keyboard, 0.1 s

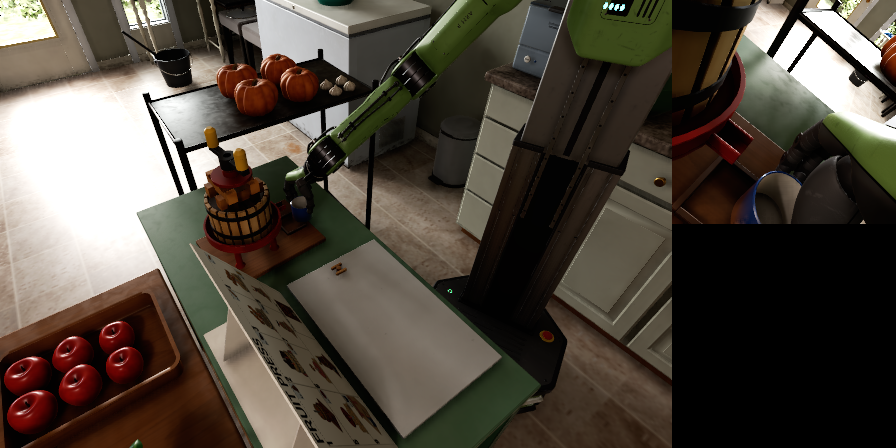R -107 703 839, 1 100 -1, -68 2 73, 50, tips 15 11 124, 24 77 125, 6 76 125, -10 42 56. Base. Camera 771, -1 68 73, 100 2 0

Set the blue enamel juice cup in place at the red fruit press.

> a2 f1 s2 x15 thumb -1 0 -1 ring 0 1 -1
